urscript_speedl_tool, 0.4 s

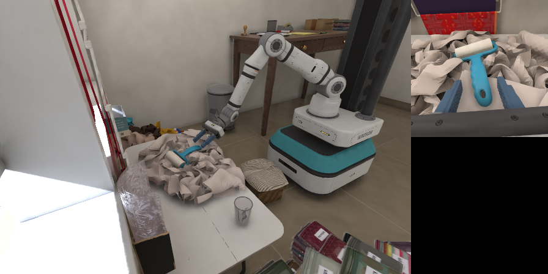R -48 536 871, -72 42 -56, -62 0 79, 56. Camera 611, -2 50 86, 100 3 0

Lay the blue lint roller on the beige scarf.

speedl(in_tool([0.009, 0.000, -0.014, 0.00, 0.00, 0.00]), a=5)
rq_move(107)
